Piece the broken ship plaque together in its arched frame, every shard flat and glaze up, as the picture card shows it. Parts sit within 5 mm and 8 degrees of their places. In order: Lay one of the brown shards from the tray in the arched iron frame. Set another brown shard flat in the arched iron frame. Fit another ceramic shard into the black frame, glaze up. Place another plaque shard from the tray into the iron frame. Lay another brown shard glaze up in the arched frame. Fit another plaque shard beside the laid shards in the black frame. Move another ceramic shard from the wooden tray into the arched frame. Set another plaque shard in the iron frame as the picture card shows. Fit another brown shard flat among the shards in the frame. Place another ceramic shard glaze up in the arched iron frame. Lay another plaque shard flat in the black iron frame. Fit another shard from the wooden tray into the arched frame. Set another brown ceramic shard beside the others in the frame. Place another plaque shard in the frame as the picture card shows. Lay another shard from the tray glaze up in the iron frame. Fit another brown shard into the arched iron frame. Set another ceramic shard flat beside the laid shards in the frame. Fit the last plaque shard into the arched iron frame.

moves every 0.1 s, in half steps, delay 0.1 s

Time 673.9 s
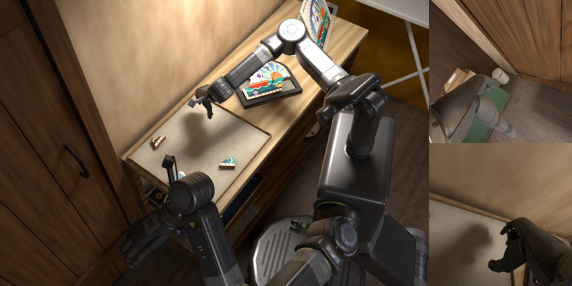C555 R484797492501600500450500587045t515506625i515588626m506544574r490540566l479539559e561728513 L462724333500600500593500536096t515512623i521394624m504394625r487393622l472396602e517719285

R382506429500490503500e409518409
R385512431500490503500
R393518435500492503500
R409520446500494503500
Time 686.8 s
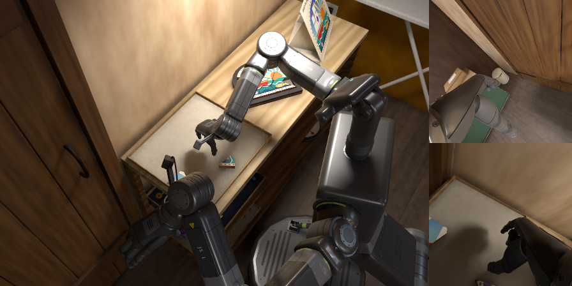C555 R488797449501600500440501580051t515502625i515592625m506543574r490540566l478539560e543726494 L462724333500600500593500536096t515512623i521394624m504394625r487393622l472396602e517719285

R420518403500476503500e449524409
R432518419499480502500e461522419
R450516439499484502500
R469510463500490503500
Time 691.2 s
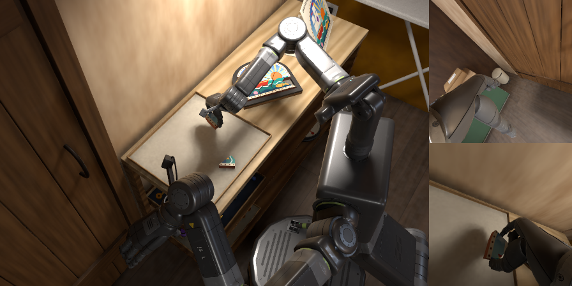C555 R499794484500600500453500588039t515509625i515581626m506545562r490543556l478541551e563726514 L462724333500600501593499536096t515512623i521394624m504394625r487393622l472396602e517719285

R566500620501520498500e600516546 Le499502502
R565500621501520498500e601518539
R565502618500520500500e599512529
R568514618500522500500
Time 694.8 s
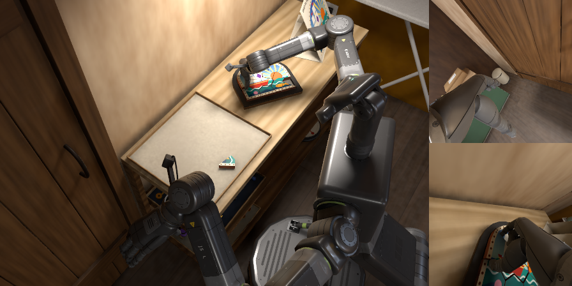C555 R528802537499600501482499598041t514508624i515582626m506544569r490541562l478540556e609737529 L462724334500600500593500536096t515512623i521394624m504394625r487393622l472396602e517719285

R501482493t500496500i500506500m500500501r500500501l500500501
R499476483500496500500t500498500m500500503r500500502l500500502e497486500
R494476458500488500500m500500504
R487478431500480500500r500500502l500500502
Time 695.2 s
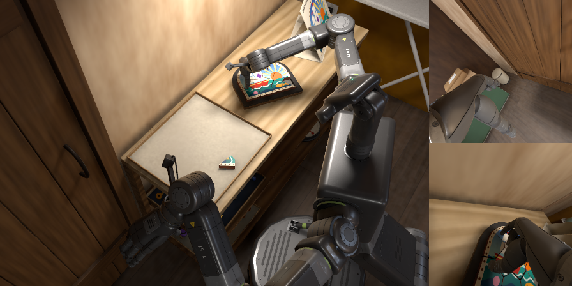C555 R527798534499600501480499598046t514505624i515588626m506544571r490541563l478540557e609735529 L462724334500600500593500536096t515512623i521394624m504394625r487393622l472396602e517719285

R481486405500474500500m500500502r500500502
R478494387500468500500l501500501
R477498378498466499500r500499501e444484495
R477498376498466499500r500499501l501499501e436478492
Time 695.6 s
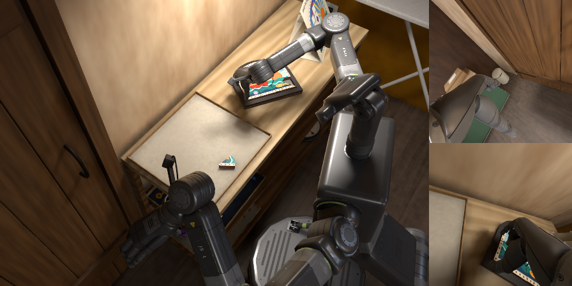C555 R524796513499600501460499592046t515505624i515588626m506544574r490541565l478540559e603733528 L462724334500600500593500536096t515512623i521394624m504394625r487393622l472396602e517719285

R477498378500466500500e427480487
R477498378500464500500e421480482
R478498381498466499500
R479498380497466500500
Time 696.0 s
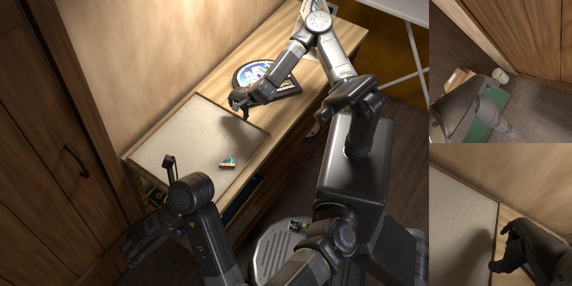C555 R519796487500600501438499578046t515505624i515588626m506544574r490540566l479539560e588729525 L462724333500600500593500536096t515512623i521394624m504394625r487393622l472396602e516720285

R479504377497466500500
R477508378500466500500e403492454
R476514380500466500500e400496441
R479518385499466502500e411502440
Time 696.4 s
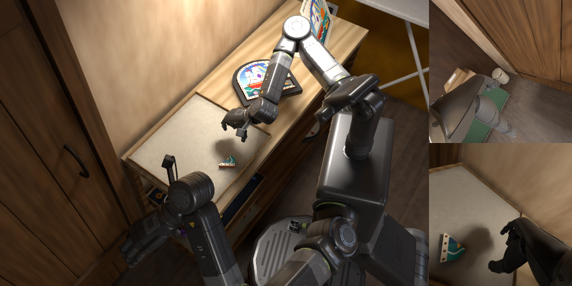C555 R514797461500600501420499561046t515505624i515588626m506544574r490540566l479539560e568727517 L462723333500600500593500536096t515512623i521394624m504394625r487393622l472396602e517719285

R485522403498472499500e426514445
R488514427497480500500e448510456
R494510458497488500500
R498504480499492502500
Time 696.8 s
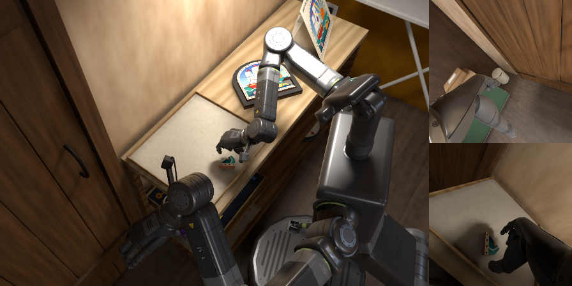C555 R511802442500600500411500545046t515505624i515588626m506544574r490540566l479539560e551728505 L462724333500600500593499536096t515512623i521394624m504394625r487393622l472396602e517719285

hold
hold
R502498501
hold
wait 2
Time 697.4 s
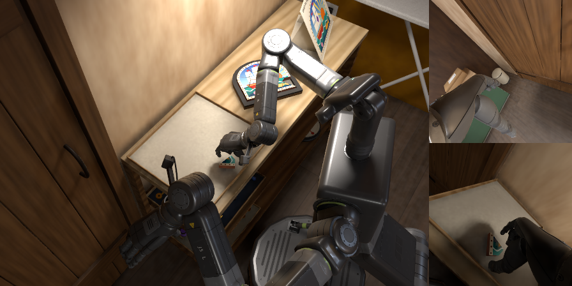C555 R511802440500600500410500543046t515505624i515588626m506544574r490540566l479539560e550729503 L462724333500600500593499536096t515512623i521394624m504394625r487393622l472396602e517719285

R503498503
R503498505
hold
hold
hold
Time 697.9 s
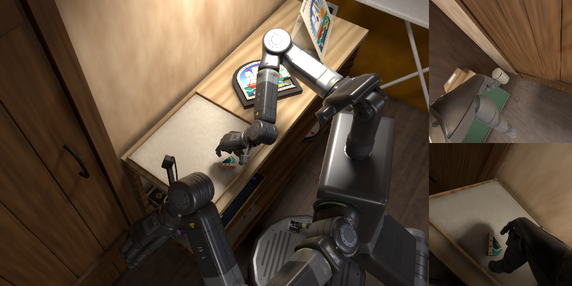C555 R511802441500600500410500543046t515505624i515588626m506544574r490540566l479539560e550729503 L462724333500600500593499536096t515512623i521394624m504394625r487393622l472396602e517719285

R503502500t500505500i500497500
R503504500
R502506501
R502506501t500504500i500497500
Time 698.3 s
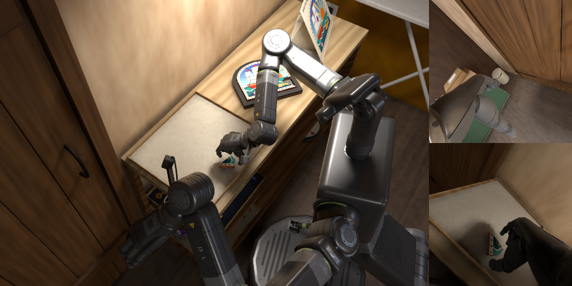C555 R511803440500600500410500543041t515509624i515586626m506544574r490540566l479539560e550729503 L462724333500600500593499536096t515512623i521394624m504394625r487393622l472396602e517719285

R502510501500498500500t500504500i500497500
R503512500i500497500
R503514500t500503500i500496500
R502514501t500503500i500496500
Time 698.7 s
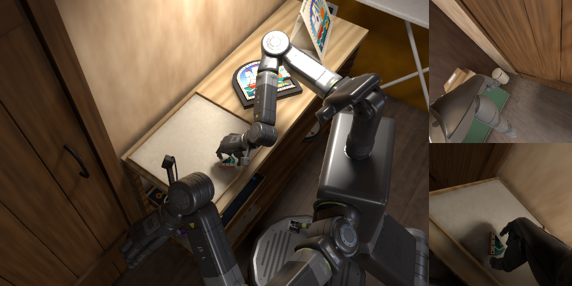C555 R511806440500600500409500542035t514513624i515582626m506544574r490540566l479539560e549731503 L462724333500600500593499536096t515512623i521394624m504394625r487393622l472396602e517719285

R502508501t500503500i500495500
Rt500504500i500495500
Ri500494500
Rt501504500i500493500
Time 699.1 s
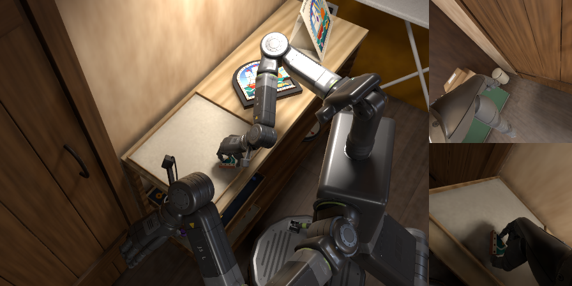C555 R511807440500600500409500542029t514517624i515577626m506544574r490540566l479539560e549732503 L462724333500600500593499536096t515512623i521394624m504394625r487393622l472396602e517719285

Rt500504500i500493500
Rt500504500i500496500
Ri500495499
Rt501506499i501492498m500500497r500500497l500500498
R502492501
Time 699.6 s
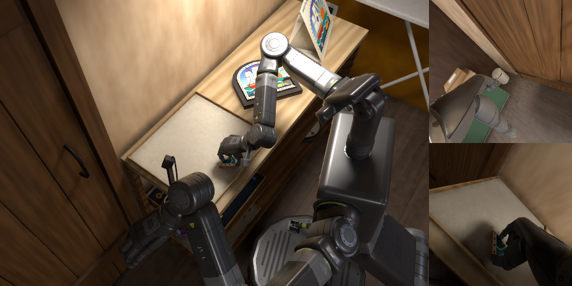C555 R511807440500600500409500542025t515518625i515572626m506544574r490540566l479539560e549732503 L462724333500600500593500536096t515512623i521394624m504394625r487393622l472396602e517719285

R502482501t501509498i501491498m500500497r500500497l501500497
R503462503500498500500m500500497r500500497l501501497
R503446505m500500497e516458509
R510444519500490500500t500510499i501491499m500500497r500500497l500500498
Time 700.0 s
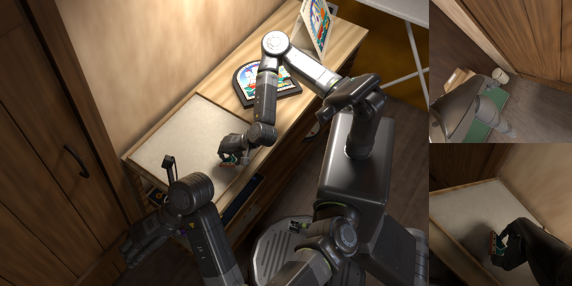C555 R511804440500600500409500542024t515519624i515571625m506544570r490540562l479539556e550730504 L462724333500600500593499536096t515512623i521394624m504394625r487393622l472396602e517719285

R517452538500480500500t500511498i501490498m500500497r500500497l500500498
R528472571500468500500t500512499i501488498m500500497l500500498
R538488598500456500500t501513498i502487497m500500497r500501498l500501498
R546496607500448500500r500501498l500501498
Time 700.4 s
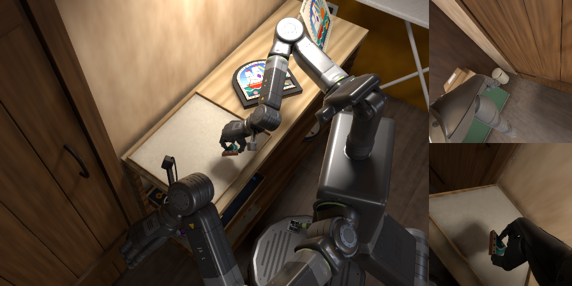C555 R514795449500600500404500528023t515519624i515571626m506544566r490540559l479540554e564724514 L462724333500600501593499536096t515512623i521394624m504394625r487393622l472396602e517719285

R549498610500444500500m500501498e694524560 Le499500502
R548498601500448500500r500501499l500501499e677526533 Le499500502
R543498589500454500500e648536511
R542498583500456500500
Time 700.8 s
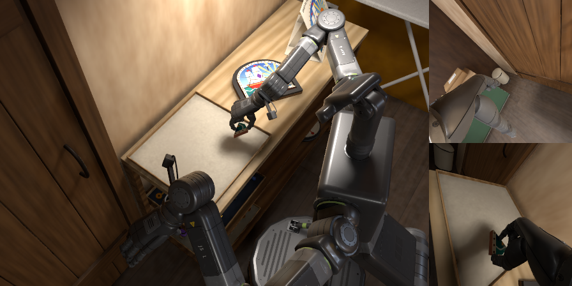C555 R523794471501600500400501491023t515519624i515570626m506545563r490541557l478541552e602730528 L462724334500600500593500536096t515512623i521394624m504394625r487393622l472396602e517719285

R543498582500454500500r499501499l500501499
R548498580500454500500
R553498582502452501500
R561498586502448501500
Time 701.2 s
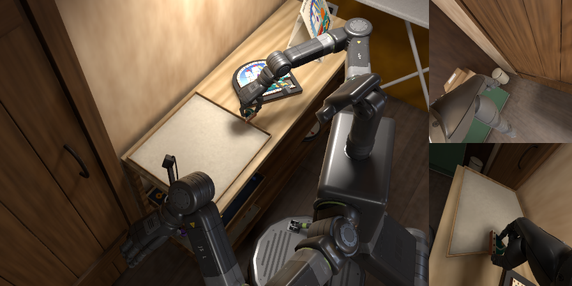C555 R532794489500600499408500460023t515519624i515570626m506545563r490542556l478542551e626740527 L462724333500600500593500536096t515512623i521394624m504394625r487393622l472396602e517719285

R568498587500446500500
R575498590501442498500
R583500591501438498500
R587504590501438498500
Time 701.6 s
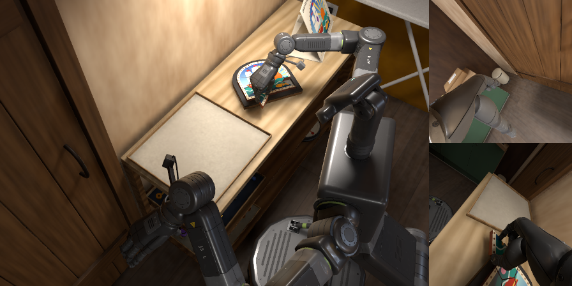C555 R546794508499600500430499428023t515519624i515570626m506545563r490542556l478542551e637746524 L462724334500600500593500536096t515512623i521394624m504394625r487393622l472396602e517719285

R591506588501440498500e504508495
R593512585501440498500e497506500
R589514578503442497500e492498504
R575514564503452497500e490494505
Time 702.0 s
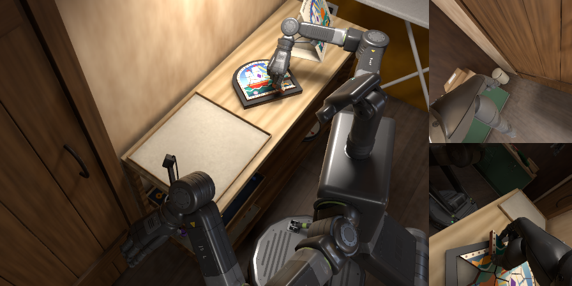C555 R565796528498600499467499406023t515519624i515570626m506545563r490542556l478542551e640748522 L462724334500600500593500536096t515512623i521394624m504394625r487393622l472396602e517719285

R555510547503464497500
R534506529501478496500
R515500513503488497500
hold
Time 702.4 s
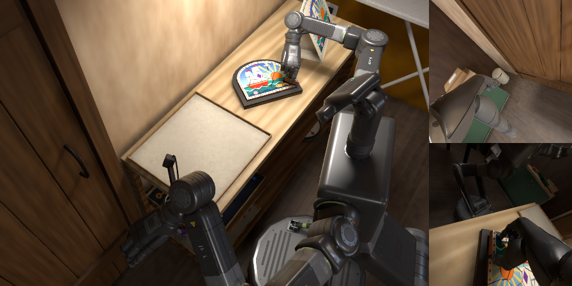C555 R577799538499600499493499400023t515519624i515570626m506545563r490542556l478542551e639747523 L462724334500600500593500536096t515512623i521394624m504394625r487393622l472396602e517719285

R501498498503498497500
hold
hold
hold
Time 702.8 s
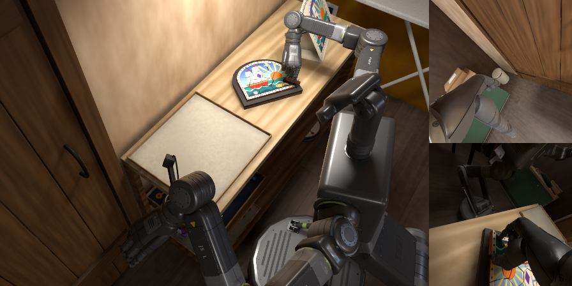C555 R578799539500600500495500400023t515519624i515570626m506545563r490542556l478542551e638747523 L462724334500600500593500536096t515512623i521394624m504394625r487393622l472396602e517719285

hold
R497498497
hold
hold
hold
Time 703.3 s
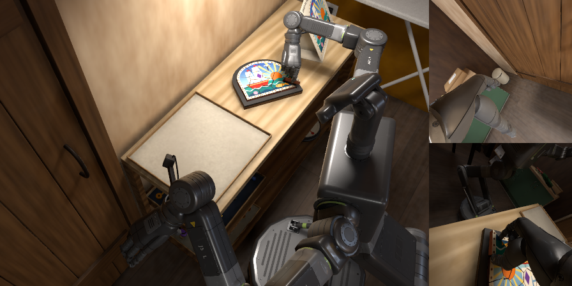C555 R577799539500600500495500400023t515519624i515570626m506545563r490542556l478542551e638747523 L462724334500600500593500536096t515512623i521394624m504394625r487393622l472396602e517719285

R497500497500502500500t502511498i501489498r500501500
R495502496500506500500t502509498i500491498
R497506497t501508499i500493499l501499501
R498510499t501507499m500500501r500500501
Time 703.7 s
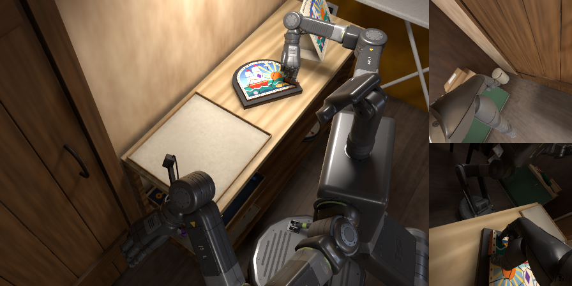C555 R577800538500600500493500400024t516519624i514571626m506545563r490543556l478542551e638747523 L462724334500600500593500536096t515512623i521394624m504394625r487393622l472396602e517719285

R498508499t500506499i501494499m500499502r500499502l501499502
R496506499t500505499i501494499m500499503r500499503l501499502
R493502499i501495499m500499503l500499502
R491502498m500500503r500499502l500499502
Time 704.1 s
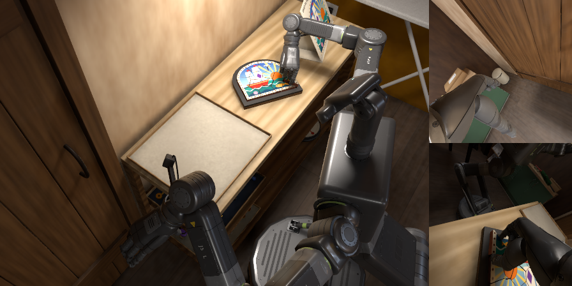C555 R576802539500600500493500400024t515519624i514571626m506544565r490542559l479541553e638746523 L462724334500600500593500536096t515512623i521394624m504394625r487393622l472396602e517719285

R493500499t500505500r500499502
R496498499m500500502l501500502
hold
R498498499i501496499r500500501
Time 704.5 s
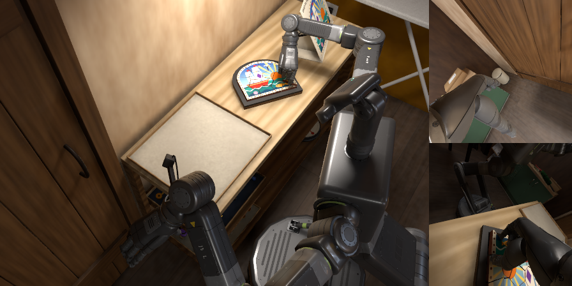C555 R575802539500600500493500400024t515518625i515571626m506544568r490541561l479540555e636746524 L462724334500600500593500536096t515512623i521394624m504394625r487393622l472396602e517719285

Rt500504499m500500501
hold
Rt499503500i500497500
Rt500501500i500499500
R501496498t500499500i500501500m500500499
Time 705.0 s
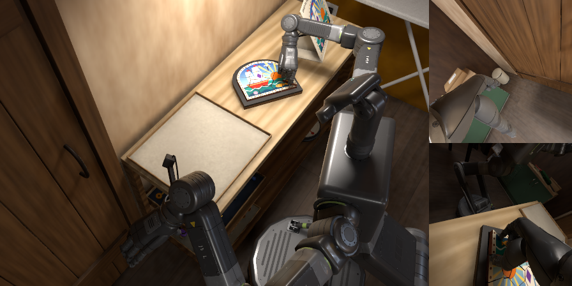C555 R575802539500600500493500400024t515518624i515571625m506543569r490541562l479540556e636746524 L462724334500600500593500536096t515512623i521394624m504394625r487393622l472396602e517719285

R500492497i500501500
R498486499t500498500i500503500m500500499
R494470498500494500500t500494500i500508500m500500503r500500502l500500502
R483452496500484500500t500489500i500513500m500500504l500499502
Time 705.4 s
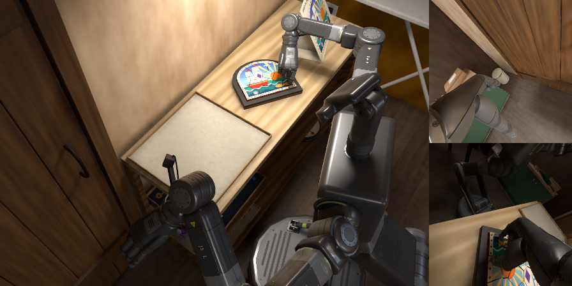C555 R575801538500600500493500400026t515517624i515573626m506543568r490541562l479540556e636746524 L462724334500600500593500536096t515512623i521394624m504394625r487393622l472396602e517719285

R458434491502462501500t500485500i500516500m500500505r500499503l500499503
R434426485500440500500t500483500i500517500r500500502
R416434481501424498500t500482499i500517499r500500502
R408450479501416498500t500486498i500515498
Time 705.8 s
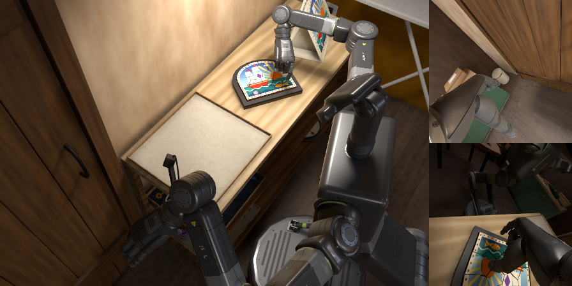C555 R567788537499600500519500402051t515502625i515591626m506543573r490540565l479539559e625739527 L463723334500600500593500536096t515512623i521394624m504394625r487393622l472396602e517719285

R412466480498418499500e374434497
R425480483498430499500e394432486
R449488488500452500500e425456486
R474496494502474501500e464478490
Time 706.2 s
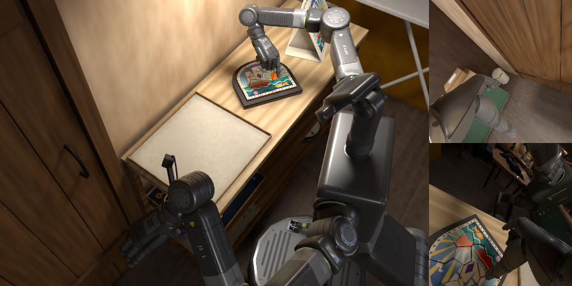C555 R548781533500600500570499429071t515488623i515604624m506543574r490541566l479539559e600726527 L462724334500600500593500536096t515512623i521394624m504394625r487393622l472396602e517719285

R491498498500488503500e484492497
hold
R503498500500500500500
hold
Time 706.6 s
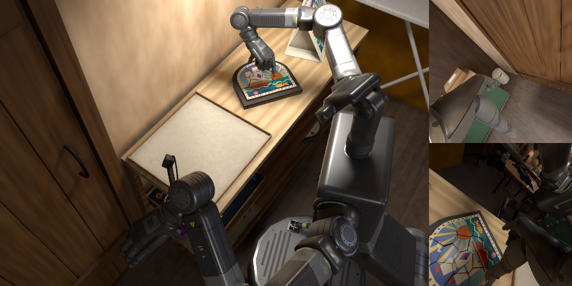C555 R544780532500600500579500438071t515488623i515604624m506543574r490541566l479539559e595723526 L462724334500600500593500536096t515512623i521394624m504394625r487393622l472396602e517719285

hold
hold
hold
hold
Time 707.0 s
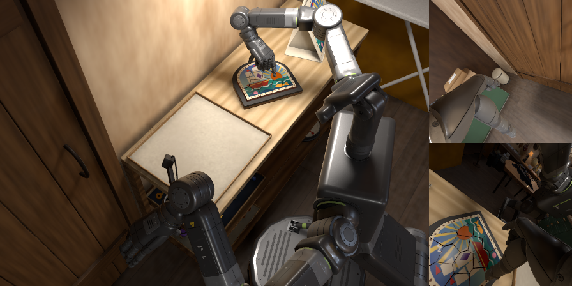C555 R544781532500600500578500438071t515488623i515604624m506543574r490541566l479539559e595723526 L462724334500600500593500536096t515512623i521394624m504394625r487393622l472396602e517719285

hold
hold
hold
hold
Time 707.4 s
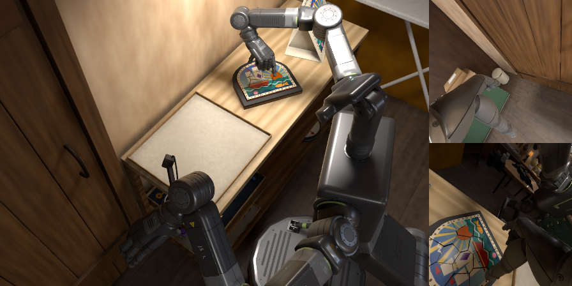C555 R544781532500600500578500438071t515488623i515604624m506543574r490541566l479539559e595723526 L462724334500600500593500536096t515512623i521394624m504394625r487393622l472396602e517719285

hold
hold
hold
hold
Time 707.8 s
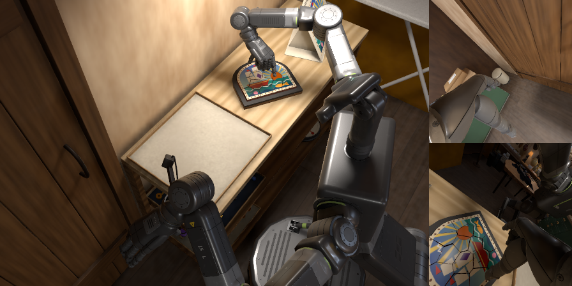C555 R544781532500600500578500438071t515488623i515604624m506543574r490541566l479539559e595723526 L462724334500600500593500536096t515512623i521394624m504394625r487393622l472396602e517719285

done
